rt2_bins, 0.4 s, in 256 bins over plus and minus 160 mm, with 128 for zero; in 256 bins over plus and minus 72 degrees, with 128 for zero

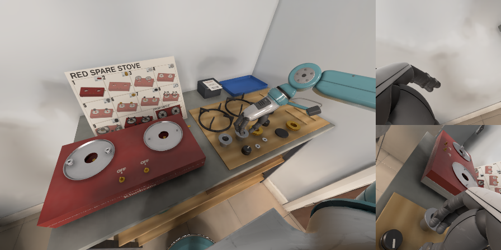R 385 -359 919, 1 0 -100, 27 96 0, 24, tips 15 27 124, 24 66 125, 7 66 125. L 543 513 1007, 0 0 -100, -95 -31 0, 96, tips 15 12 123, 24 -102 126, 6 -107 125. Base. Head -23 46. Camera 179 -31 1276, 64 -27 -72, -39 -92 0

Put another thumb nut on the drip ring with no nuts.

0 111 60 109 128 128 150 191 128 128 128 128 128 128 128 128 128 128 128 128 128 128 128 0 128 128 128 128 128 128 128 128 128 128 128 128 128 128
